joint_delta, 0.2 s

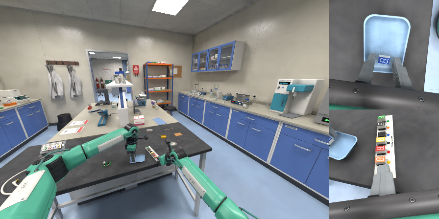R joints 60 -15 -59 54 -126 45 -12, 691 331 21, 34 75 -57, 91 -42 -1, 0. L joints 66 61 -62 85 -102 96 -42, 620 486 23, 0 0 -100, -88 -47 0, 31. Torso joints 565. Camera 140 41 553, 87 39 -29, 41 -91 0

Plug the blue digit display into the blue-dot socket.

R500499499495501502499500 L499499500500500499500500
